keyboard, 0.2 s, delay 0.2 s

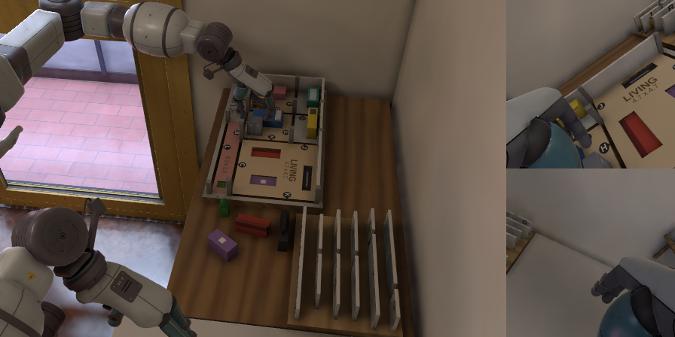R -165 792 429, 0 100 -1, 93 0 -37, 119, tips 21 -14 152, 30 130 154, 6 130 155. L 7 959 1222, 0 100 2, -99 -1 14, 31, tips 22 -23 153, 21 -94 155, 9 -55 81. Base. Camera 1042, 0 70 72, 100 0 0

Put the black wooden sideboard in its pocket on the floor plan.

L> d6 r8 s33 i3 e8 l1 z22 thumb 0 6 0 index 0 -7 0 middle 0 -1 3
